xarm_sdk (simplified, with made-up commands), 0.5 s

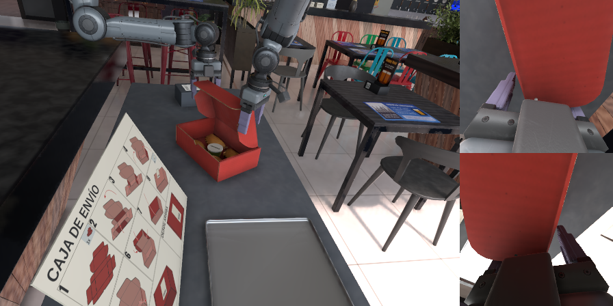R 407 -246 182, -1 7 -100, 90 43 2, 74. L 382 -4 183, 1 -8 -100, -97 25 -3, 74. Base. Camera -92 -827 566, 51 67 -55, 84 -53 12
right.set_servo_cartesian([406.7, -246.3, 181.9, 178.6, -4.0, 115.7])
right.set_gripper_position(670)
left.set_servo_cartesian([381.7, -3.7, 182.9, -178.3, -4.0, -104.4])
left.set_gripper_position(669)
base.move(0.0, 0.0, 0.0)

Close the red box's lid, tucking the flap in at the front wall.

right.set_servo_cartesian([386.9, -248.3, 135.2, 178.6, -4.2, 115.7])
right.set_gripper_position(666)
left.set_servo_cartesian([362.5, -5.7, 134.9, -178.5, -4.2, -104.4])
left.set_gripper_position(666)
base.move(-0.1, 0.0, 0.0)
